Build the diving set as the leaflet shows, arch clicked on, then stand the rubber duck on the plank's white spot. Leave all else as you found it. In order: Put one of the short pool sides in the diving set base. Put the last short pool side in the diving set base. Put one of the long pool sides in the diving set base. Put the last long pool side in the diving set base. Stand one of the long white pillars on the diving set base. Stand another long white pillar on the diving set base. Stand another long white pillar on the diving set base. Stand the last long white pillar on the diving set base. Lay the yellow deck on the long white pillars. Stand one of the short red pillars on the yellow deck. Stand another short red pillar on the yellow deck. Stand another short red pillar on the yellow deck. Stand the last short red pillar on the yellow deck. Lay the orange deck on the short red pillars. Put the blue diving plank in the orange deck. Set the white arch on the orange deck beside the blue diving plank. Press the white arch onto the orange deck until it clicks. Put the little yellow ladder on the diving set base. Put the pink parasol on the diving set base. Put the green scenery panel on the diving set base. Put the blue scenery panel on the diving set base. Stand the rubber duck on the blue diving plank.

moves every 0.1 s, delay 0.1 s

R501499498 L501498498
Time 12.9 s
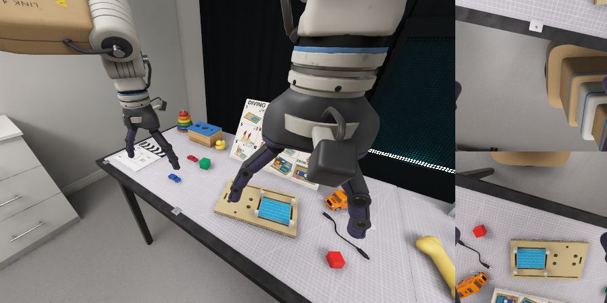C533 R521545287500600500406500535126t500426646i500574647e554482240 L451567346500600500593500465126t500575646i500426647e418493302 E521533

R501497498 L501496498
R500492498e497495503 L500491498e500497503
R500485498e497489504 L500484498e499491505
R500478498e496483503 L500478499e500485505
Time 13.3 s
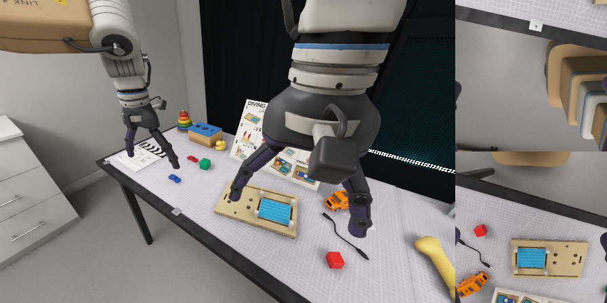C533 R521545287500600500406500535126t500426646i500574647e553483240 L451567346500600500593500464126t500575646i500426647e418494302 E521533

R501475498e493481500 L501474499e503483504
R501471498e489480498 L501470499e504480502
R501474498e492480500 L501474498e503479501
R501476498e495480501 L501476498e503478500
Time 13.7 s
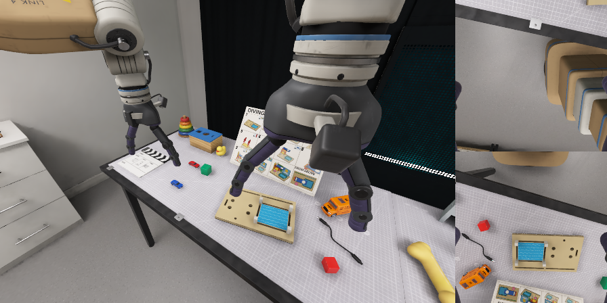C533 R521543288500600500406500535126t500426646i500574647e552484241 L451565347500600500594500465126t500575646i500426647e418496304 E521533

R501478498e497480501 L501477499e502479501
R501477498e497479500 L501475499e502478500
R501477498e496479500 L500476498e502478500
R501477498e496480500 L500477498e502479500
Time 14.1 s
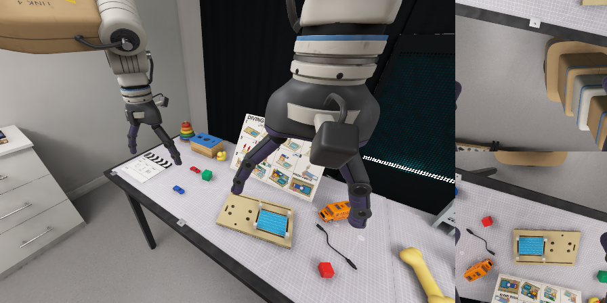C533 R522543289500600500406500535126t500426646i500574647e551484242 L452565348500600500593500464126t500575646i500426647e419495305 E521533

R501477498e497480500 L501477498e502480501
R501478499e498480501 L501477499e502480501
R501480499e500480503 L501479499e501480501
R501485498e505481506 L501483498e499482503
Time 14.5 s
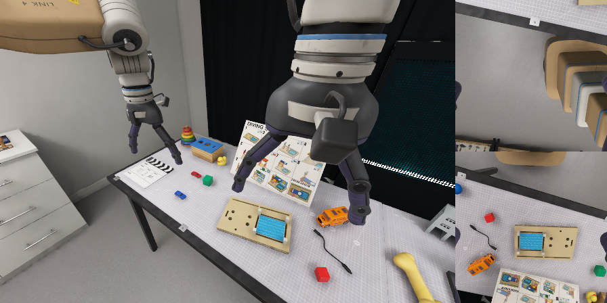C533 R522544290500600500406500535126t500426646i500574647e550485242 L452566349500600500593500464126t500575646i500426647e420496305 E521533

R501491498e505488505 L501490498e500489503
Re501497503
hold
hold
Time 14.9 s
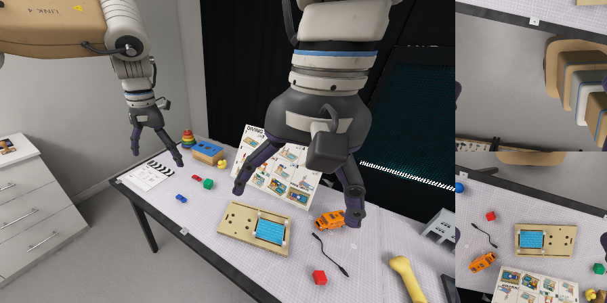C533 R522546291500600500407500535126t500426646i500574647e552485244 L452568349500600500593500464126t500575646i500426647e419496306 E521533

hold
hold
E493501
E473505
E442510
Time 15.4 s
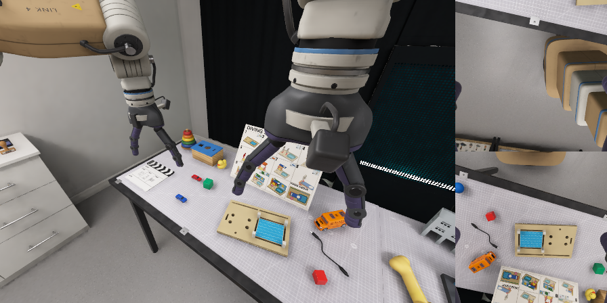C533 R522545291500600500406500535126t500426646i500574647e552485244 L452567349500600500594500465126t500575646i500426647e419496306 E520533

E409516
E379521
E358525
E348527
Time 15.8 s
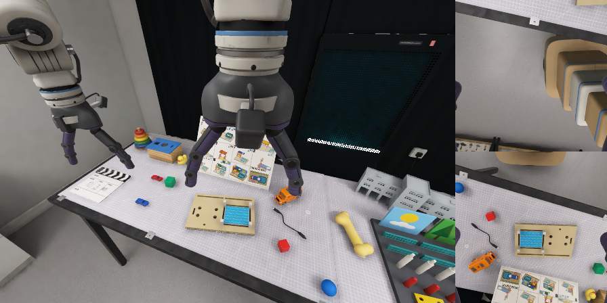C535 R506544294500600500401500511126t500426646i500574647e547484257 L423567334500600500599500489126t500575646i500426647e403495284 E506535

E349527
E363524
E388519
E422513
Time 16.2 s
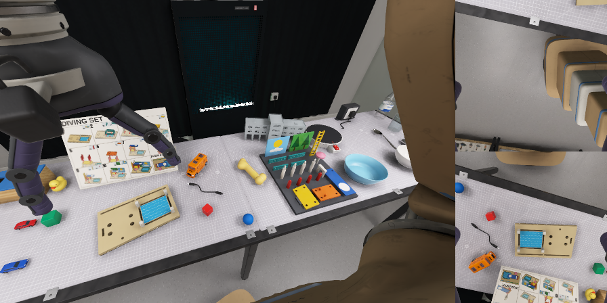C542 R462542283500600500417500444126t500426646i500574647e517481281 L374564260500600500583500556126t500575646i500426647e390492208 E466542

hold
hold
hold
hold
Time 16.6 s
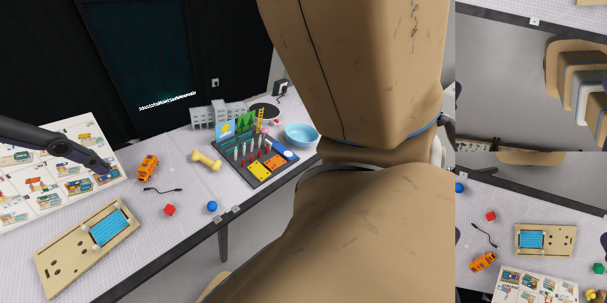C545 R449541272500600500434500424126t500426646i500574647e504480284 L370563226500600500566500575126t500575646i500426647e399491181 E451545

hold
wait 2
R509500507500499500500t500509500i500491500
R516504516500497500500t500512500i500488500e512494529
R524513527500495501500t500511500i500489500e519492546
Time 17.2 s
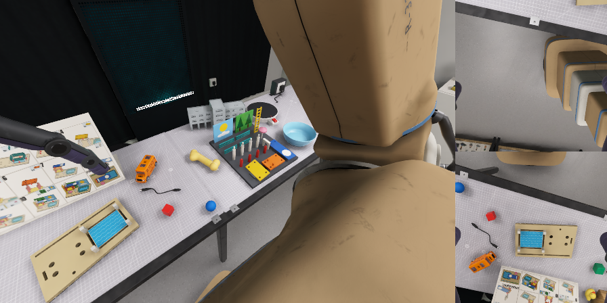C545 R450541272500600500436500423126t500428646i500571647e504480286 L370563225500600500565500576126t500575646i500426647e400491180 E450545

R530522534500494500500t500508499i500490499e524496555
R533526536500493500500t500506500i500489500e523502553
R533527536500493500500t500505500i500489500e522508549
R532528535500493500500t500506500i500488500e521512545
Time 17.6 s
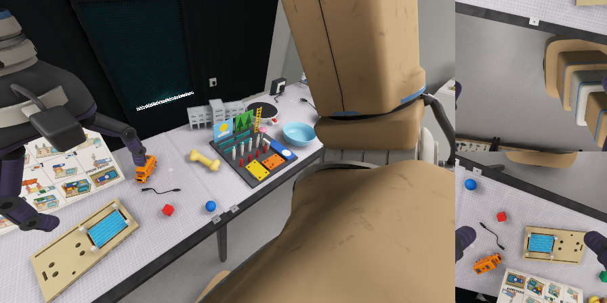C545 R461550285500600500443500418098t500442646i500556647e513478307 L370563225500600500565500576126t500575646i500426647e400491179 E450545

R532527535500493499500t500507500i500489500e522513540
R533527537500492499500t500508500i500489500
R532526536500493500500t500508500i500488500
R532527537501493500500t500508500i500488500
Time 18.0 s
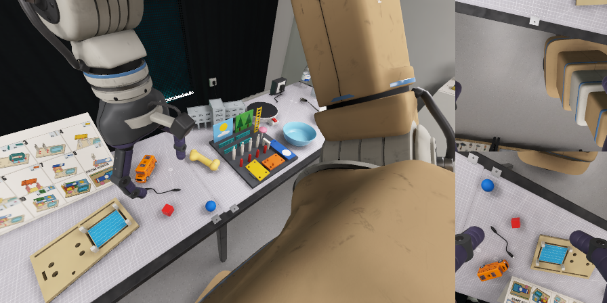C545 R474562300500600499452499412077t500450646i500543647e524483326 L370563224500600500565500576126t500575646i500426647e400491179 E450545

R532527537501493500500t500508500i500488500
R532527536501493499500t500508500i500488500e528518525
R532528536501493499500t500511500i500487500e529520523
R532527536501493500500t500512500i500487500e530523521
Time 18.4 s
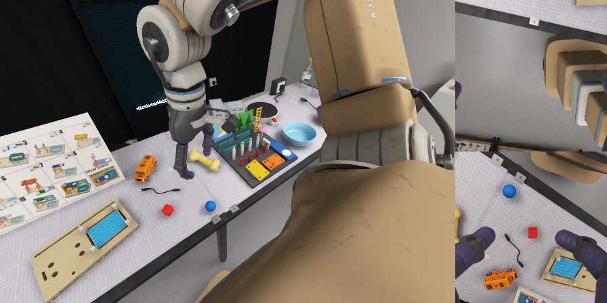C545 R487574316500600499461499408052t500460646i500528647e536492339 L370563224500600500565500576126t500575646i500426647e400491179 E450545

R532527536501493500500t500512500i500494500e531526520
R532527537501493500500t500513500i500494500e531527517
R532527536501493499500t500513500 L501499499
R531526536501493500500t500504499i500492498
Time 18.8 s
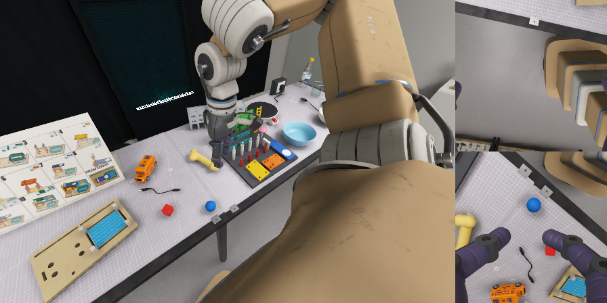C545 R500586331499600499471499404026t500475646i500518647e550503347 L370563224500600500565500576126t500575646i500426647e400491179 E450545

R531526536501493500500t500513494i500478490
R531527537501493500500t500503500i500501500
R531526537502493500500
R532526537502493499500
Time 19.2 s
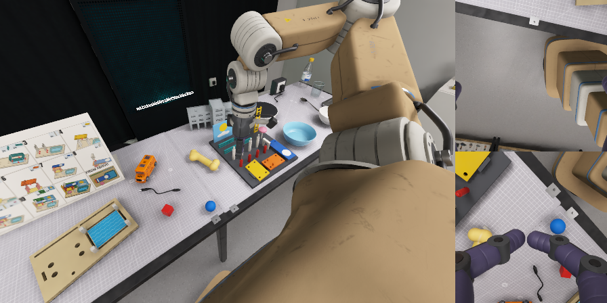C545 R511596344499600498480498402001t500486643i500504642e565516351 L370563224500600500565500576126t500575646i500426647e399491179 E450545

R531526536502494499500
R531527536501494500500
R530526536502493500500
R531527537502493500500
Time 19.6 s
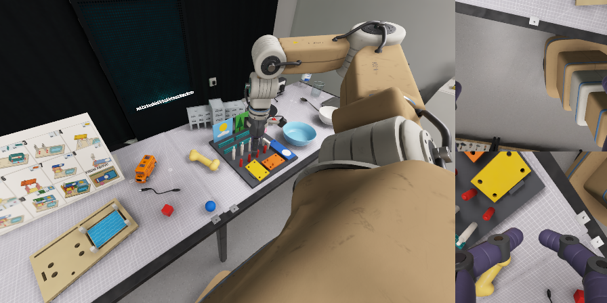C545 R525610361499600498491498400014t500484646i500515647e575528350 L370563224500600500565500576126t500575646i500426647e399491179 E450545

R530525536502493500500
R528523533502494500500
R524519529502495500500e499510502
R518514522502496500500e497509502
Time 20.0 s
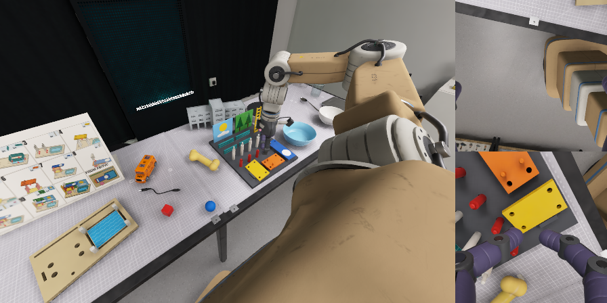C545 R538622376499600499502499400014t500484646i500515647e579535348 L370563224500600500565500576126t500575646i500426647e399491179 E450545

R512509515
R505503508502499500500
hold
hold
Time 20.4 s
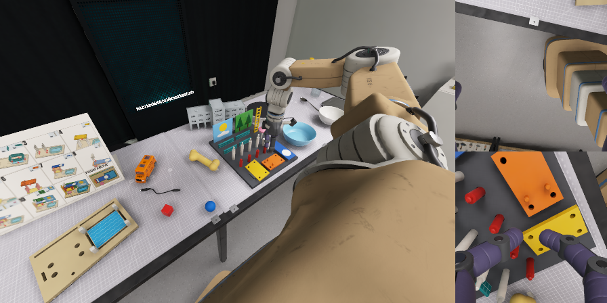C545 R544627383499600500506500400014t500484646i500515647e579537348 L370563224500600500565500576126t500575646i500426647e399491178 E450545

R500497499500500500500
hold
R500498499
hold
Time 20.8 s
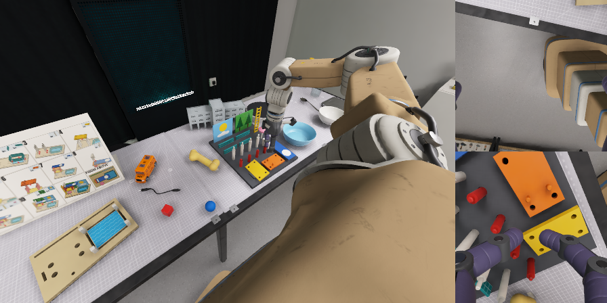C545 R544627383500600500506500400014t500484646i500515647e579537349 L370563224500600500565500576126t500575646i500426647e399491179 E450545

hold
R500497498
R500497497
hold
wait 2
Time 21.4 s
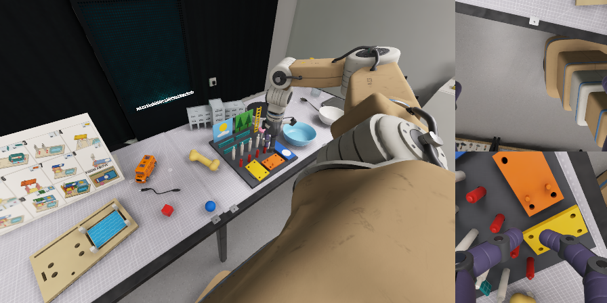C545 R544627383500600500506500400014t500484646i500515647e579537348 L370563224500600500565500576126t500575646i500426647e399491179 E450545

B497497505
B492490516
B486482530
B480474543
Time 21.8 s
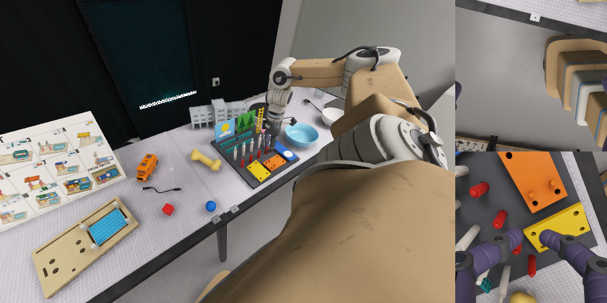C545 R545627383500600500506500400014t500484646i500515647e581537347 L370563224501600500565500576126t500575646i500426647e399491180 E450545

B474466554
B471461562
B468457570
B467456572
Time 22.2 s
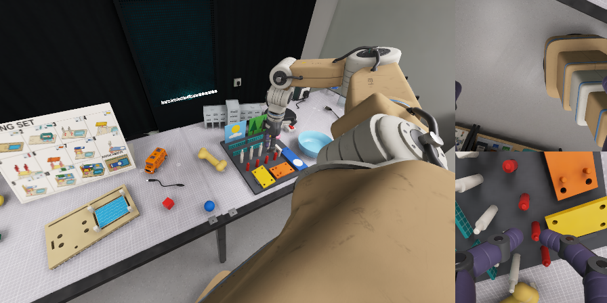C545 R544627383500600500506500400014t500484646i500515647e580538346 L370563224500600500565500576126t500575646i500426647e395491181 E450545

B467455572
B467456571
B470459565
B474465555
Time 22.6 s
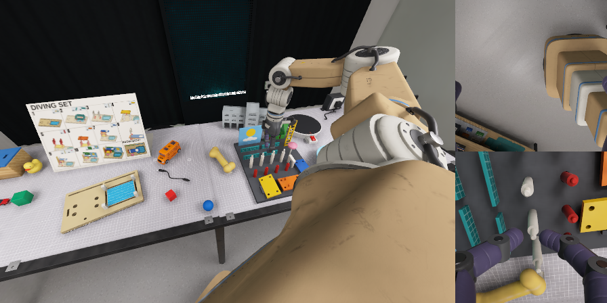C545 R544627383500600500506500400014t500484646i500515647e579537347 L370563224500600500565500576126t500575646i500426647e395491181 E450545

B478472546
B483479535
B490488520
hold
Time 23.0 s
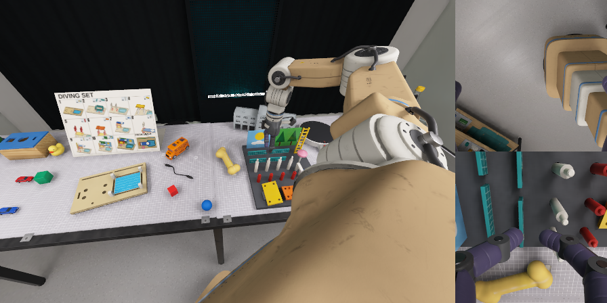C545 R543627383500600500506500400014t500484646i500515647e578537348 L369563224500600500565500576126t500575646i500426647e397492179 E450545

hold
hold
hold
hold
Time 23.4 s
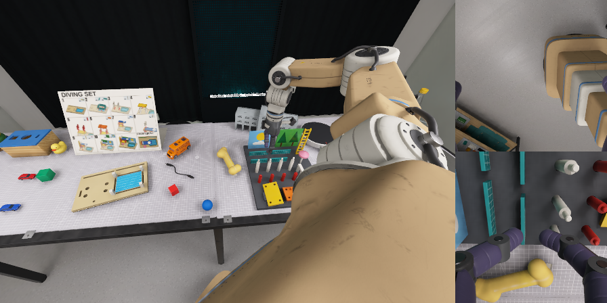C545 R544627383500600500506500400014t500484646i500515647e579537349 L370563224500600500565500576126t500575646i500426647e399492179 E450545

hold
hold
hold
R497509500
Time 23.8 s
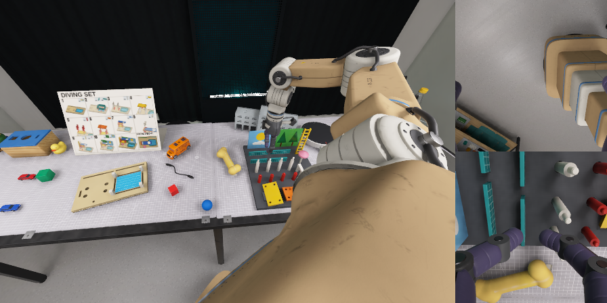C545 R544627383500600500506500400014t500484646i500515647e579537348 L370563224500600500565500576126t500575646i500426647e399491179 E450545

R494520502500499500500
R491530504e479509510
R489535505500499500500e476513509
R492532502
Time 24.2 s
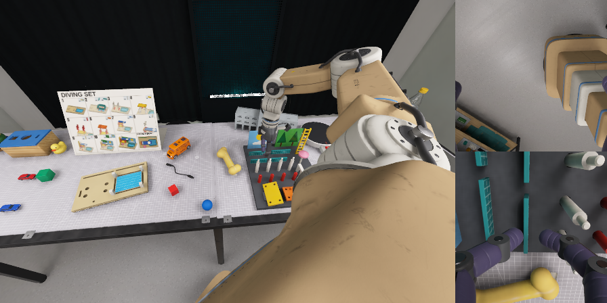C545 R541637385500600499507499400014t500484646i500515647e574539351 L370563224500600500565500576126t500575646i500426647e399491179 E450545

R496523500501499500500
R499516499
R500512499 L501499498
R500506499
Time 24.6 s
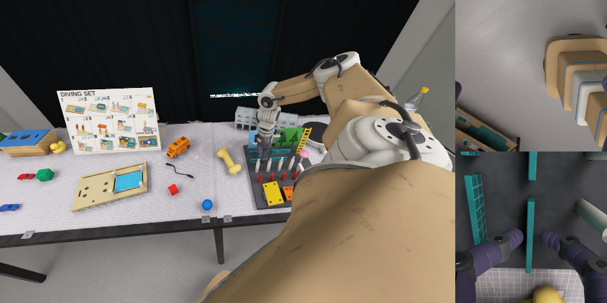C545 R540647386501600499508499400014t500484646i500515647e568542353 L370562224500600500565500576126t500575646i500426647e400491179 E450545

hold
hold
Rt500505500i500495500
hold
Rt500505500i500495500
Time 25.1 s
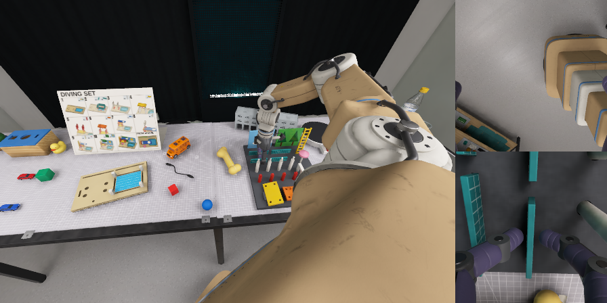C545 R539648386500600499508499400013t500486646i500514647e567543353 L370562224500600500565500576126t500575646i500426647e400491179 E450545

Rt500505500i500495500
Rt500505500i500495500
Rt500506497i500491496
Rt500518490i500473484
